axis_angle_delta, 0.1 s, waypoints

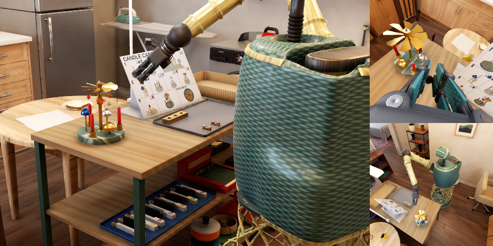R 739 77 246, 58 40 -71, 56 -83 0, 16. Base. Camera -852 1111 708, 74 -59 -33, -62 -79 2

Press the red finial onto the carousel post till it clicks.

position: 2.7 8.4 3.9; rotation: 0.03 -0.12 0.99 3.2; gripper: 0.0
base: 0.0 0.0 0.0
